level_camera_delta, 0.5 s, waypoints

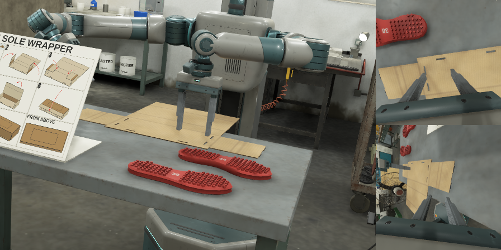R -310 373 1675, 67 71 -23, -67 71 24, 45. L 67 422 1444, 0 100 0, -94 0 33, 80. Base. Camera 1278, 3 27 96, 99 -12 0

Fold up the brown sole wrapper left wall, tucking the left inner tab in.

R507509519 L500526500500500500500 B500500500
